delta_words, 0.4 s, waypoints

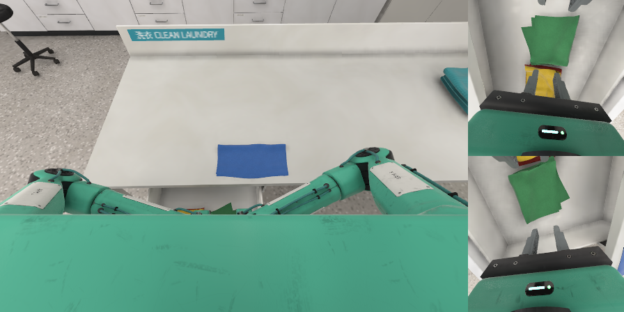R 27 722 129, -5 97 23, -2 -23 97, 32. L -93 722 123, 5 97 22, 1 22 -97, 32. Base. Head 0 60. Camera 1493, 0 87 50, 100 0 0

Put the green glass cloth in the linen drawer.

R right 9 up 29 away 8 tipnear 1 cw 2 tipright 1 open 4 L right 1 down 3 tipaway 0 open 3 B500500500 E500499
